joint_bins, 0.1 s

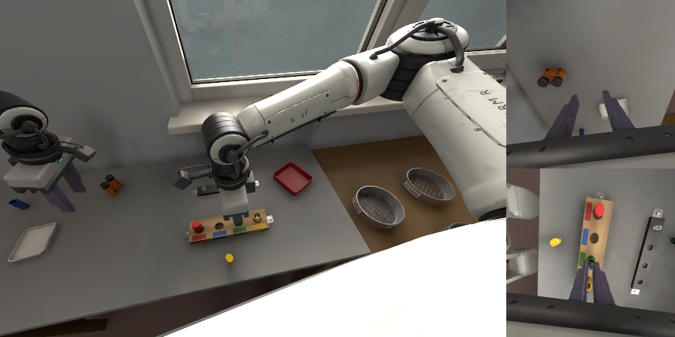R joints 101 21 -105 116 -85 76 11, 344 -42 71, 0 0 -100, 99 -12 0, 10. L joints 99 49 -106 91 -100 92 -56, 515 371 92, 4 33 -94, -99 12 0, 50. Torso joints 327. Base. Camera 144 -23 493, 62 -19 -76, -30 -95 0

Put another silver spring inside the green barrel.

127 128 127 127 126 127 128 16 128 128 128 128 128 128 128 100 128 128 128 128
